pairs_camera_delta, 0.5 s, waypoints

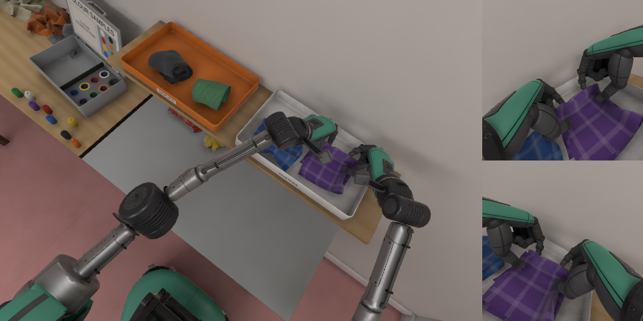R 293 2 696, -30 2 95, 45 -88 16, 16, tips 15 25 124, 15 69 125, 7 44 70, -10 40 62, -22 40 56. L 229 -36 712, 30 46 84, -72 68 -11, 16, tips 15 -25 124, 15 -69 125, 6 -44 71, -10 -40 64, -22 -40 57. Base. Camera 978, 11 -39 -91

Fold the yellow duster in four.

R: position x=+7 y=-9 z=+2 rotation rx=+2.8 ry=+1.4 rz=-0.3 grip=+3 thumb thumb_x=+0 thumb_y=-2 thumb_z=+0 index index_x=+0 index_y=+2 index_z=+0 middle middle_x=-1 middle_y=+0 middle_z=+3 ring ring_x=+0 ring_y=+0 ring_z=+4 little little_x=+0 little_y=+0 little_z=+2 | L: position x=+7 y=-10 z=+2 rotation rx=+2.2 ry=+2.2 rz=-0.7 grip=+3 thumb thumb_x=+0 thumb_y=+2 thumb_z=+0 index index_x=+0 index_y=-2 index_z=+0 middle middle_x=+0 middle_y=+0 middle_z=+3 ring ring_x=+0 ring_y=+0 ring_z=+3 little little_x=+0 little_y=+0 little_z=+2 | base forward=+0 left=+0 turn_left=+0.0
